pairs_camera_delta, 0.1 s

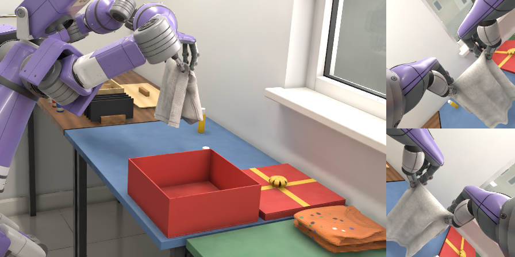R -22 -196 1925, 22 87 43, 72 -44 53, 2, tips 14 34 125, 22 50 125, 3 52 127, -12 47 122. L -77 -235 2027, 22 87 44, -95 29 -9, 1, tips 15 -35 125, 21 -52 126, 4 -52 127, -13 -48 122. Base. Camera 753, 6 -95 -32

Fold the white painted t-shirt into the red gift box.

R: position x=+10 y=-3 z=+3 rotation rx=+0.5 ry=+0.2 rz=-0.5 grip=-2 thumb thumb_x=+7 thumb_y=+47 thumb_z=-26 index index_x=-5 index_y=-28 index_z=-16 middle middle_x=+3 middle_y=-17 middle_z=-10 ring ring_x=+0 ring_y=+0 ring_z=+0 | L: position x=+9 y=-3 z=+4 rotation rx=+0.0 ry=+0.2 rz=-0.5 grip=-1 thumb thumb_x=+6 thumb_y=-48 thumb_z=-29 index index_x=-4 index_y=+30 index_z=-17 middle middle_x=+1 middle_y=+17 middle_z=-10 ring ring_x=+0 ring_y=+0 ring_z=+0 | base forward=+0 left=+0 turn_left=+0.0
